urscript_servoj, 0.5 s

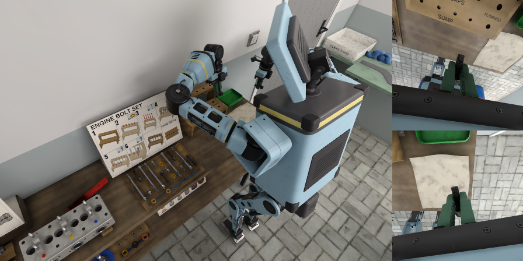R joints 105 48 -80 121 93 -98 54, 400 -200 195, 0 0 -100, 31 -95 -1, 10. L joints 113 29 -82 97 114 -102 83, 416 99 260, -30 -7 -95, 19 -98 1, 10. Torso joints 474. Base. Camera -223 737 1002, 50 -41 -76, -57 -82 7
servoj([1.8273, 0.8445, -1.3889, 2.1093, 1.6237, -1.7103, 0.9502]) # right
rq_move(231) # right
servoj([1.9785, 0.4990, -1.4293, 1.6883, 1.9982, -1.7822, 1.4567]) # left
rq_move(231) # left
set_torso([0.474])
set_base([0.000, 0.000, 0.0000])

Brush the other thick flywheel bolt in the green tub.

servoj([1.8279, 0.8432, -1.3887, 2.1097, 1.6243, -1.7110, 0.9518]) # right
rq_move(255) # right
servoj([1.9785, 0.5005, -1.4288, 1.6894, 1.9988, -1.7824, 1.4566]) # left
rq_move(255) # left
set_base([-0.001, 0.052, 0.0177])
